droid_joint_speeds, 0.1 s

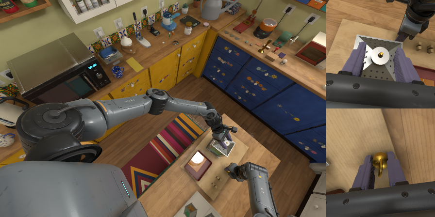R joints 58 9 -119 27 -46 11 -58, 538 -234 26, 0 1 -100, -1 -100 -1, 27. L joints 53 10 -77 49 -36 10 -144, 590 -74 188, 18 -74 -64, -97 -24 0, 52. Torso joints 787. Base. Camera 195 50 958, 25 35 -90, 81 -58 0

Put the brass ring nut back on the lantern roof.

[0.06, 0.10, 0.06, 0.21, -0.03, -0.11, 0.02, 1.00, -0.02, 0.10, 0.02, 0.14, -0.01, -0.04, 0.02, 0.45, 0.001, 0.000, 0.000, 0.00]
